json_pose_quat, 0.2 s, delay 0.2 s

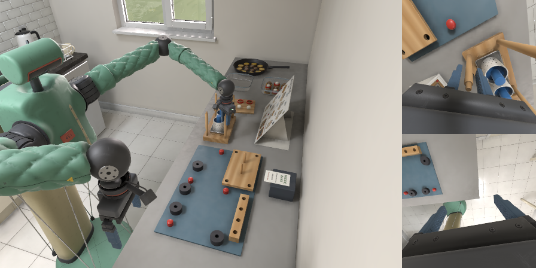R 653 -488 1312, 0 0 -100, 0 -100 0, 110. L 776 433 1007, 1 0 -100, -71 71 0, 32. Base. Camera 935 -865 1900, -18 78 -60, 98 21 -3
{"right": {"position": [0.653, -0.488, 1.312], "rotation": [0.000, -1.000, 0.000, 0.001], "gripper": 0.110}, "left": {"position": [0.776, 0.433, 1.007], "rotation": [0.005, -0.382, 0.924, 0.000], "gripper": 0.032}, "base": [0.000, 0.000, 0.000]}

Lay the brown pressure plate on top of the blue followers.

{"left": {"position": [0.777, 0.433, 1.042], "rotation": [0.005, -0.382, 0.924, -0.001]}}
